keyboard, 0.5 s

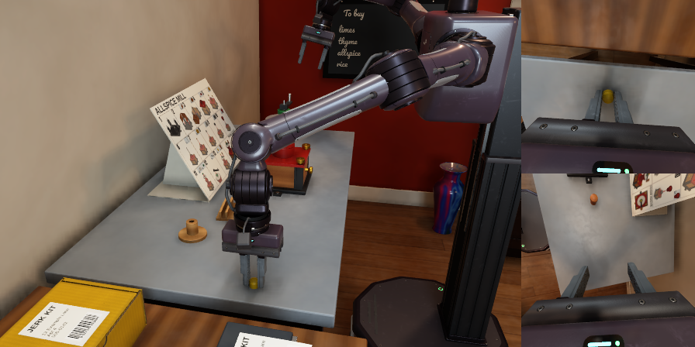R 177 250 1574, -28 95 -14, -94 -24 25, 64. L -19 535 698, 0 100 0, -97 0 23, 19. Base. Camera 553, 0 40 92, 100 1 0

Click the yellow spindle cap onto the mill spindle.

L> d5 r48 w33 x18
